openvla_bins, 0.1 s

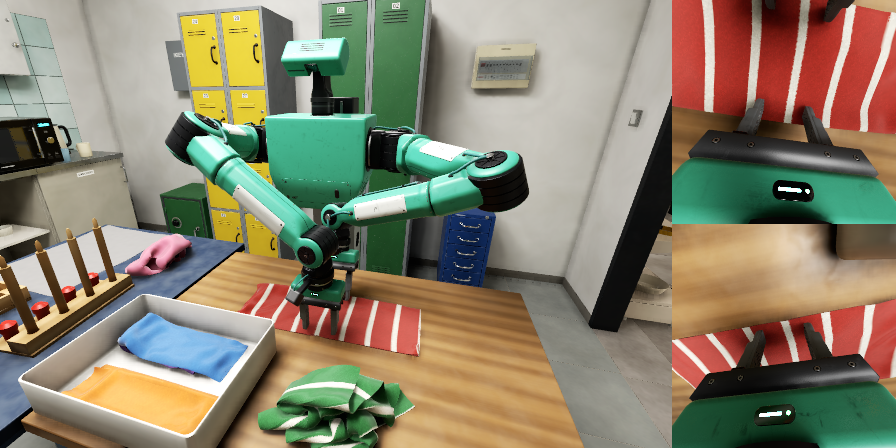R -37 235 734, 1 91 42, -96 -11 26, 58. L -4 186 848, -5 99 14, -96 -9 26, 58. Base. Camera 516, 0 -93 -38

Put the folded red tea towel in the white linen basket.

128 130 129 128 128 128 134 128 130 129 128 128 128 134 128 128 128
